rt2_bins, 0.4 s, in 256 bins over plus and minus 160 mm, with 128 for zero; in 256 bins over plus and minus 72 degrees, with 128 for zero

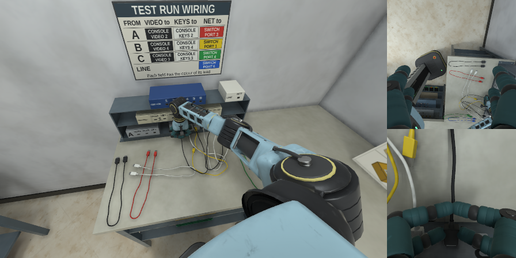R 590 -332 38, 2 -1 -100, 46 89 0, 0, tips 19 -4 109, 19 7 109, -19 14 108, -19 -15 108. L 498 278 575, 0 0 -100, 91 -43 0, 112, tips 19 66 131, 19 -66 131, -19 -66 131, -19 66 131. Base. Head -38 45. Camera 116 -49 646, 56 -44 -71, -62 -79 0

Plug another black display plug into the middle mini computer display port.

0 132 126 128 128 128 128 255 128 128 128 128 128 128 128 128 128 128 128 128 128 128 128 128 128 128 0 128 128 128 128 128 128 128 128 128 128 128 128 128 128 128 128 128
